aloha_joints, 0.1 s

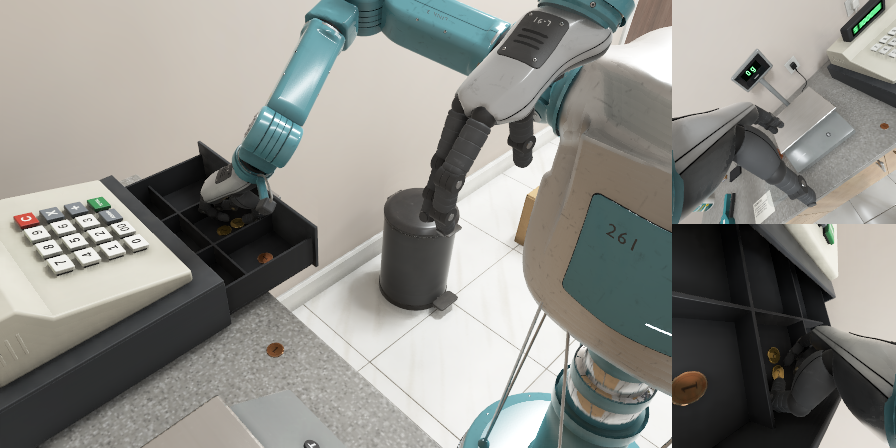R joints -30 111 16 105 65 -73 86, 430 -543 22, -27 -9 -96, 57 -82 -8, 12, tips 18 27 107, 18 66 108, 7 43 68. L joints 141 -4 -85 68 -87 97 -108, 466 -78 373, 0 0 -100, -100 0 0, 96, tips 15 12 123, 21 -106 124, 4 -106 125. Torso joints 279. Camera 814 126 652, -51 -56 -65, -74 67 0
[2.461, -0.067, -1.479, 1.183, -1.515, 1.685, -1.883, 1.00, 0.015, 0.012, 0.123, 0.021, -0.106, 0.124, 0.004, -0.106, 0.125, -0.523, 1.944, 0.280, 1.832, 1.130, -1.275, 1.497, 0.13, 0.018, 0.027, 0.107, 0.018, 0.066, 0.108, 0.007, 0.043, 0.068, 0.279]

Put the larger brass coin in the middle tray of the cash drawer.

[2.461, -0.067, -1.479, 1.184, -1.515, 1.685, -1.883, 1.00, 0.015, 0.012, 0.123, 0.021, -0.106, 0.124, 0.004, -0.106, 0.125, -0.451, 1.934, 0.274, 1.841, 1.155, -1.321, 1.455, 0.13, 0.018, 0.028, 0.107, 0.018, 0.066, 0.108, 0.007, 0.043, 0.073, 0.279]
